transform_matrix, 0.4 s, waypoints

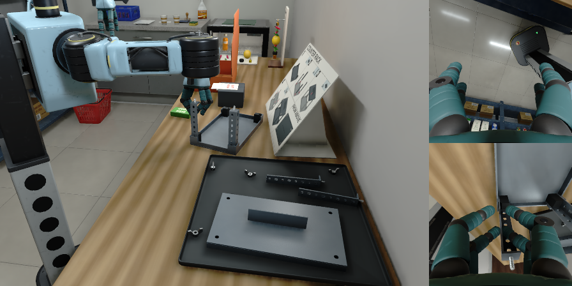R 401 -201 969, -19 -17 -97, 47 -88 6, 15, tips 19 -16 131, 19 15 131, -19 8 129, -19 -7 128. L 311 271 1173, 0 0 -100, -48 -88 0, 112, tips 19 66 131, 19 -66 131, -19 -66 131, -19 66 131. Base. Camera -139 -1043 1404, 52 70 -49, 81 -59 0
right matrix: 0.861 0.473 -0.188 0.401 0.445 -0.879 -0.172 -0.201 -0.246 0.064 -0.967 0.969; gripper: 0.015; thumb: 0.019 -0.016 0.131; index: 0.019 0.015 0.131; middle: -0.019 0.008 0.129; ring: -0.019 -0.007 0.128
left matrix: 0.875 -0.484 0.001 0.311 -0.484 -0.875 0.001 0.271 0.001 -0.001 -1.000 1.173; gripper: 0.112; thumb: 0.019 0.066 0.131; index: 0.019 -0.066 0.131; middle: -0.019 -0.066 0.131; ring: -0.019 0.066 0.131
base: 0.000 0.000 0.000

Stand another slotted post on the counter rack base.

right matrix: 0.861 0.473 -0.186 0.401 0.446 -0.879 -0.171 -0.202 -0.244 0.064 -0.968 0.968; gripper: 0.020; thumb: 0.019 -0.019 0.131; index: 0.019 0.017 0.131; middle: -0.019 0.011 0.129; ring: -0.019 -0.010 0.128
left matrix: 0.875 -0.484 0.001 0.311 -0.484 -0.875 0.000 0.271 0.001 -0.001 -1.000 1.173
